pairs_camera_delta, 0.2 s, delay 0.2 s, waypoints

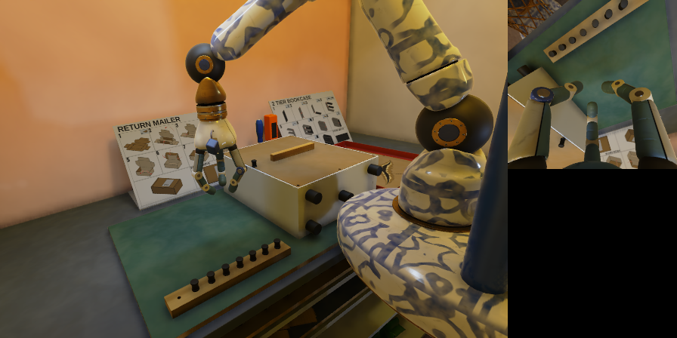R -71 35 622, 8 93 36, -90 -9 42, 34, tips 0 -25 147, 21 12 146, -22 12 146. Base. Camera 434, -7 -93 -35

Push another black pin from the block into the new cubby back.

position x=-35 y=+92 z=-77 rotation rx=-0.3 ry=-0.1 rz=+0.2 grip=+1 thumb thumb_x=+0 thumb_y=-1 thumb_z=+0 index index_x=+1 index_y=+0 index_z=+0 middle middle_x=-1 middle_y=+0 middle_z=+0 | base forward=+0 left=+1 turn_left=+0.0
